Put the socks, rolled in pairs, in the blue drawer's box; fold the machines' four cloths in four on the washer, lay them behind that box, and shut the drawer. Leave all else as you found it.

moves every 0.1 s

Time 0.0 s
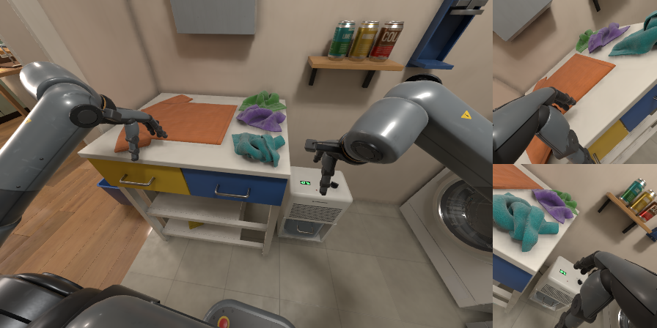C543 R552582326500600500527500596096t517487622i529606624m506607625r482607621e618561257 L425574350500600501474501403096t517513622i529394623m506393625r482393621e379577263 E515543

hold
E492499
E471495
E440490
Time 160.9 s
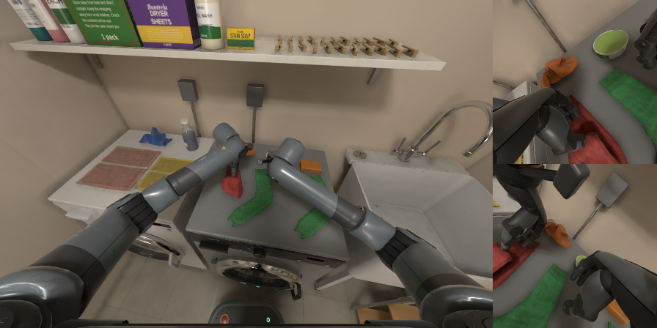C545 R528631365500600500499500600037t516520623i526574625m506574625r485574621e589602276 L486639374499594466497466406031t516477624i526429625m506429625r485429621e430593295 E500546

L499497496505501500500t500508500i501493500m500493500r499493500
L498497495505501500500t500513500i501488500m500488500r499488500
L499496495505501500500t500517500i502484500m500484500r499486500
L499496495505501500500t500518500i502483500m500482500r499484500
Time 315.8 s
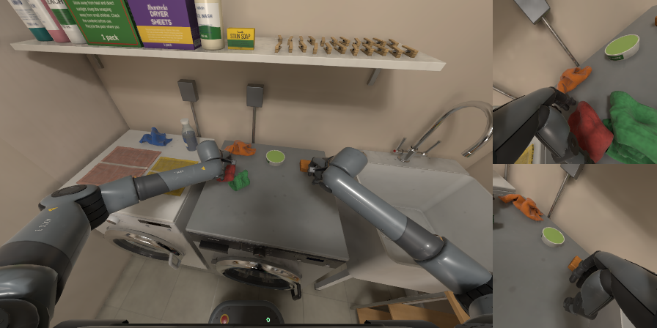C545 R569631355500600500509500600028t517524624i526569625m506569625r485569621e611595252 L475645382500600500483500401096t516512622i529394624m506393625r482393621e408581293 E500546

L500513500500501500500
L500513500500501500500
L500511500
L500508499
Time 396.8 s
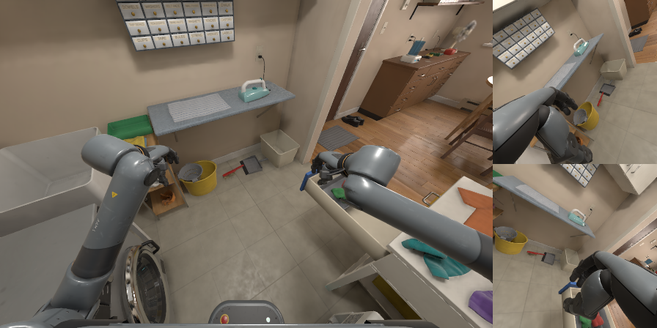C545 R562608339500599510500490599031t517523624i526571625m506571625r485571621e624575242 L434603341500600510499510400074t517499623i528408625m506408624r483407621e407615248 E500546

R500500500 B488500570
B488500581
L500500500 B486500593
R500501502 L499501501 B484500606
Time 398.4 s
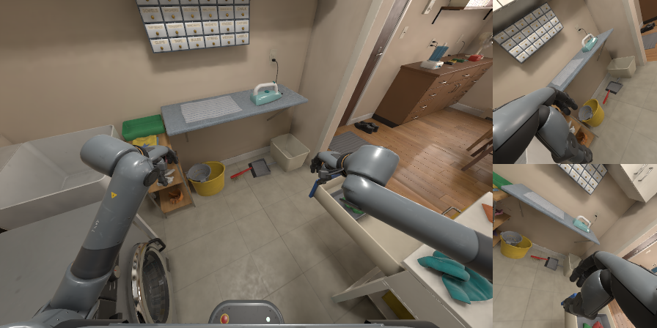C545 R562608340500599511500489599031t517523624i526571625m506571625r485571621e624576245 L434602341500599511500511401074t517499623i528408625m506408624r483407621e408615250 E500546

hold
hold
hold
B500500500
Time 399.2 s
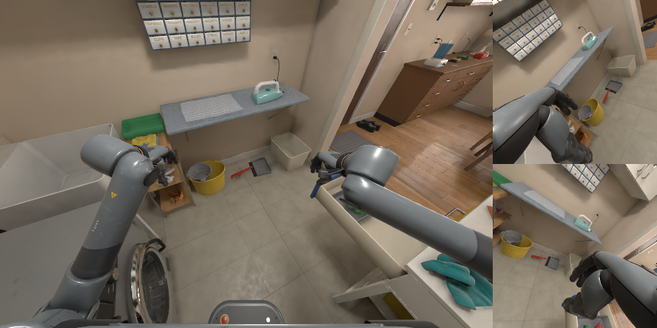C545 R562609339500600510500490600031t517523624i526571625m506571625r485571621e623576243 L434603341500600510500510400074t517499623i528408625m506408624r483407621e407615248 E500546

R500499499 L500500499 B501500502
L501500501 B501500499
B501500494
B501500491
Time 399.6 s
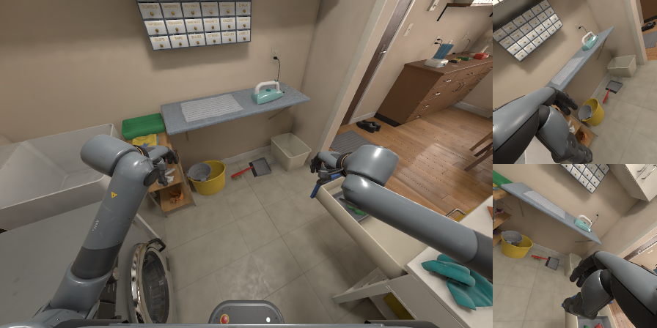C545 R562609339500599510500490599031t517523624i526571625m506571625r485571621e623576243 L434603341500600510500510400074t517499623i528408625m506408624r483407621e407615248 E500546

B501500490
B500500502 E503501
R498500500 L498500499 E518505
R497500501 L496500499 E543512
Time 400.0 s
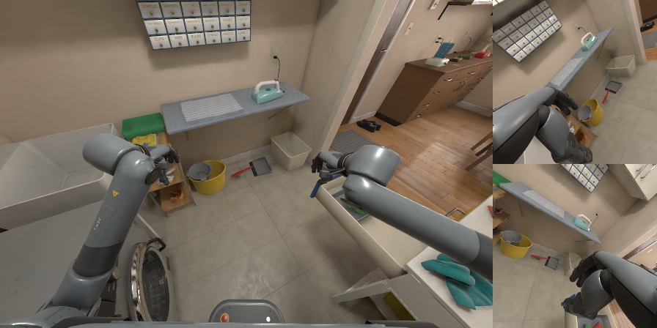C546 R563609338500599510502490599031t517523624i526571625m506571625r485571621e623576241 L436602342500600510498510401074t517499623i528408625m506408624r483407621e407615250 E501546

L498500500 E574520
R502500500 L502500501 E604528
R503500498 L504500500 E630535
E648539
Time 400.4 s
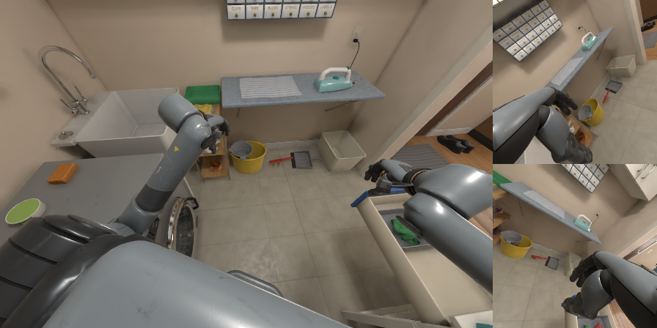C552 R601606306504599509540490591031t517523624i526571625m506571625r485571621e619573193 L485600359504600509460510409074t517499623i528408625m506408624r483407621e423612285 E524552

E657542
E657542
E648540
E630535
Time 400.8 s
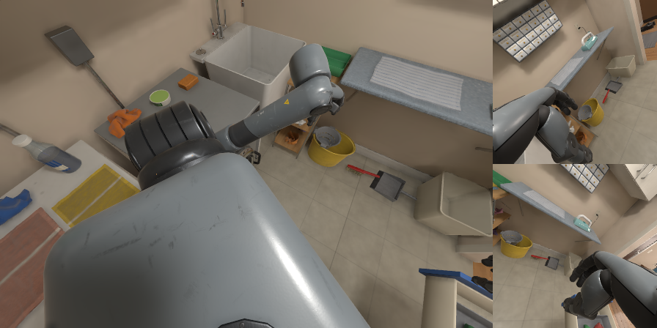C562 R626603227509599505589490545031t517523624i526571625m506571625r485571621e569570129 L569597342509600505412510454074t517499623i528408625m506408624r483407621e475609323 E563563

E605528
E574519
hold
hold
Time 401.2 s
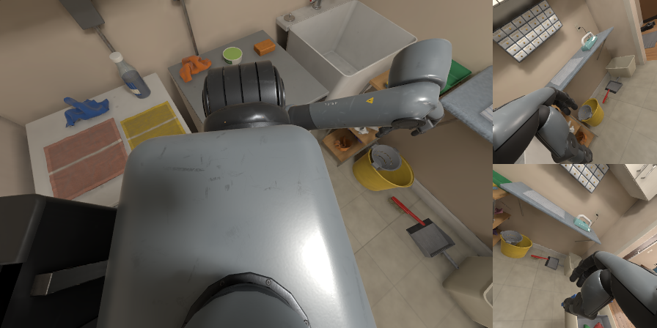C568 R615601182510599501599490509031t517523624i526571625m506571625r485571621e526568112 L605595310510600501401510490074t517499623i528408625m506408624r483407621e510607327 E585568

hold
hold
hold
hold
hold
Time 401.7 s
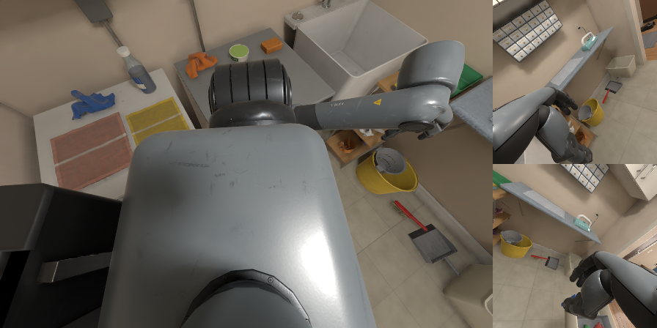C568 R614601180510599501599490507031t517523624i526571625m506571625r485571621e523568112 L607595307510600501401510492074t517499623i528408625m506408624r483407621e512607327 E586569

R500502498499500506500 L498504505500500506500
R500503496499500512500 L495507510499500512500
R500504496499500515500 L495509512499500515500
R499504496499500515500 L495509511499500515500
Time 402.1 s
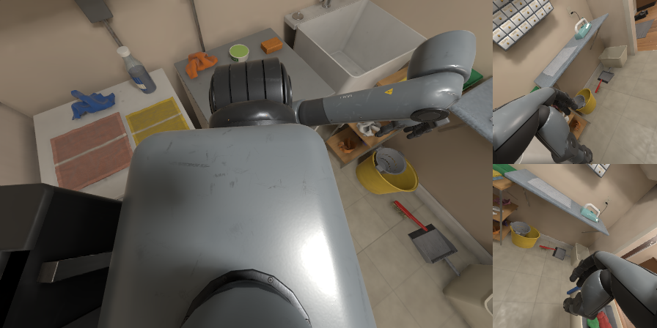C568 R614602179495600500600505507031t517523624i526571625m506571625r485571621e528566112 L605598311495600500400495492074t517499623i528408625m506408624r483407621e516606328 E586569

R499504496499500515500 L494508511499500515500e511490511
R499504496499500515500 L494508511499500515500e508485518
R499504496498500515500 L494509511499500515500e506483519
R499504496498500514500 L494510511499500515500e505483518
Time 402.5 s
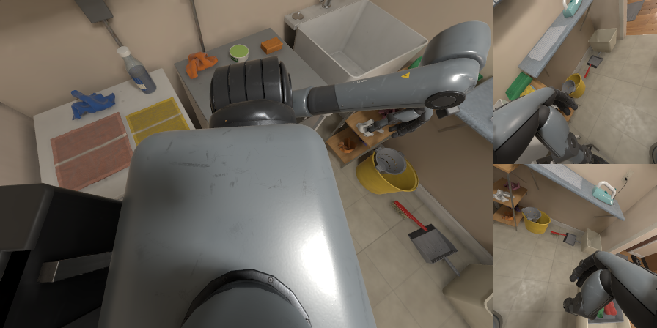C568 R612605176470595498595530506031t517523624i526571625m506571625r485571621e536565114 L601602316470595498405470493074t517499623i528408625m506408624r483407621e520600335 E586569

R499505496499500514500 L495509511499500514500e505483517
R499505495499500515500 L494509510499500514500e505483516
R499505495499500515500 L494509510499500514500e505483515
R499505496499500514500 L494510511498500514500e505483514
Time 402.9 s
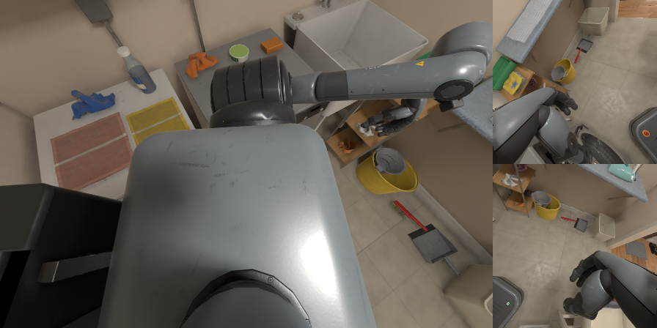C568 R611606174449586497586551506031t517523624i526571625m506571625r485571621e543566118 L598606321450586497414450493074t517499623i528408625m506408624r483407621e522592342 E586569

R499505496499500514500 L494510511498500515500e505481514
R499505496498499514500 L494510511499500515500e506478514
R499505496498499514500e516496508 L494510511499500514500e506478513
R498505496499500514500e515491506 L494510510499500513500e506480511
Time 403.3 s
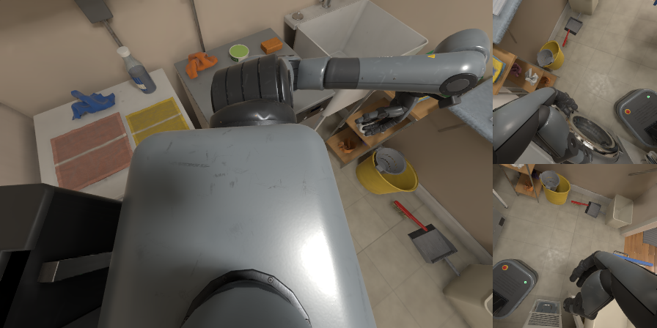C568 R610608173432573495573568505031t517523624i526571625m506571625r485571621e549566122 L594610325432573495427431495074t517499623i528408625m506408624r483407621e525583348 E586569

R499502497499500509500e509493503 L497505506499500508500e504487507
L499501502
hold
hold
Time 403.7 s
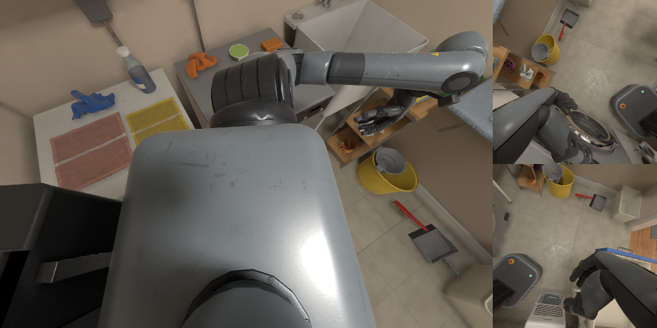C568 R609608172428569494569572505031t517523624i526571625m506571625r485571621e552564123 L594611326428569495431428495074t517499623i528408625m506408624r483407621e526580350 E586569

hold
hold
hold
L500501500
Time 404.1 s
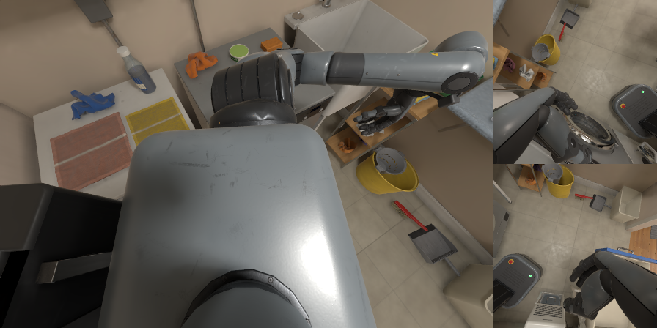C568 R609608172428569494569572505031t517523624i526571625m506571625r485571621e552564123 L593611326428570495431428495074t517499623i528408625m506408624r483407621e526580349 E586569

hold
hold
hold
E494499
E476494
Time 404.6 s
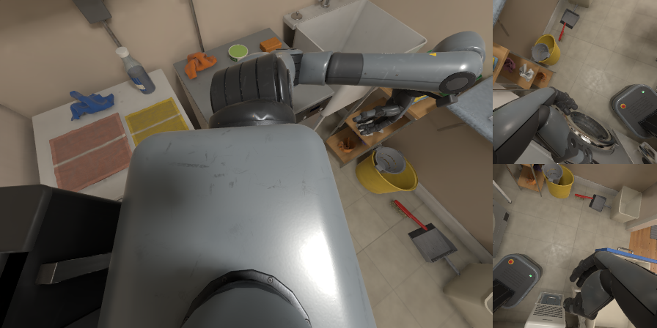C568 R610608174428569493569572506031t517523624i526571625m506571625r485571621e553564123 L592611328428570494431428494074t517499623i528408625m506408624r483407621e524580350 E585568

E448486
E416478
E387470
E364464
